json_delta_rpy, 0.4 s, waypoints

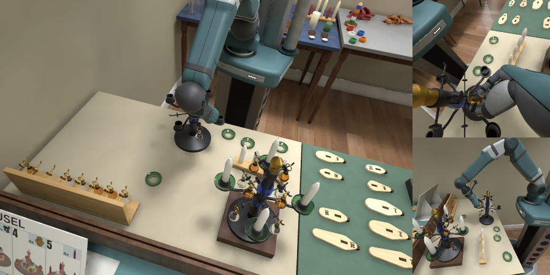R 445 29 203, -44 -67 -60, -37 74 -56, 13, tips 16 27 125, 15 65 126, 7 45 63. Base. Camera 1024 338 785, -62 -29 -73, -49 87 8

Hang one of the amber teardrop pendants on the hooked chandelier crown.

{"arm": {"position": {"x": -1.3, "y": 2.1, "z": -1.9}, "rotation": {"roll": -0.5, "pitch": 0.3, "yaw": 0.0}, "grip": 0.23, "thumb": {"thumb_x": 0.3, "thumb_y": -7.0, "thumb_z": 0.1}, "index": {"index_x": 0.3, "index_y": 7.8, "index_z": 0.0}, "middle": {"middle_x": 0.0, "middle_y": -0.5, "middle_z": 1.5}}}
